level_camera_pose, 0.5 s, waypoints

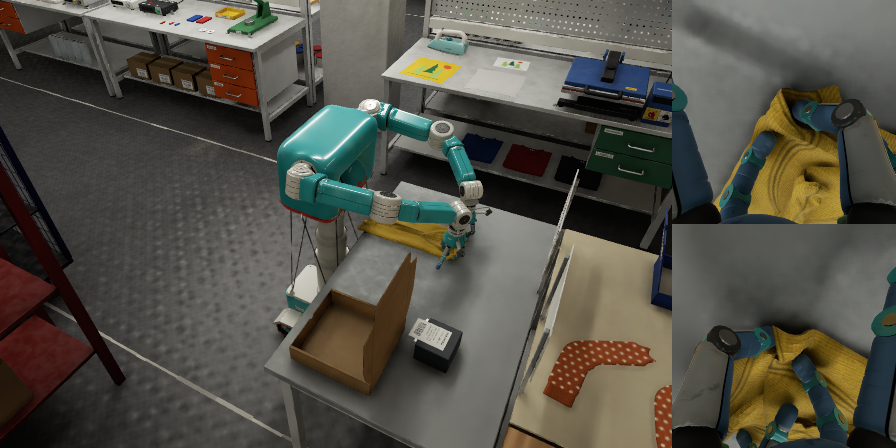R 406 1317 1302, 1 100 3, -72 -1 69, 19, tips 0 -15 123, 92 0 112, 0 18 122, -96 0 109. L 467 1317 1424, -2 100 -3, 72 0 -69, 22, tips 0 18 123, 96 0 109, 0 -18 122, -96 0 109. Base. Camera 2131, -2 66 75, 100 3 0
R601829576501600503428499569019t500500500i500500500m500500500r500500500 L617829606498600497572500431022t500500500i500500500m500500500r500500500 B500500500

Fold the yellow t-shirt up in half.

R601830576501600503428498569006t500508501i504500496m500493501r499500500 L616830607498600497572500431009t500491500m500505501
